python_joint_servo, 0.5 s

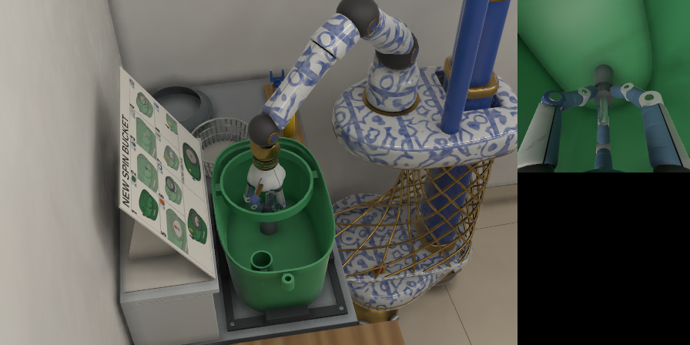R joints -49 39 -16 91 13 51 84, 461 316 99, 0 0 -100, 57 -82 0, 22, tips 0 -19 145, 17 9 146, -16 9 145. Torso joints 529. Base. Camera 592 1432 1386, -7 -69 -72, -99 14 -4
arm.servo_j([-0.859, 0.689, -0.274, 1.593, 0.224, 0.889, 1.469])
arm.gripper.move(0.022)
arm.move_thumb(0.000, -0.019, 0.145)
arm.move_index(0.017, 0.009, 0.146)
arm.move_middle(-0.016, 0.009, 0.145)
torso.move(0.529)
base.move(0.000, 0.000, 0.000)

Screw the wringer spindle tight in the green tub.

arm.servo_j([-1.035, 0.730, -0.531, 1.602, 0.436, 0.923, 2.424])
arm.gripper.move(0.007)
arm.move_thumb(0.000, -0.003, 0.137)
arm.move_index(-0.005, -0.003, 0.133)
arm.move_middle(0.004, -0.003, 0.133)
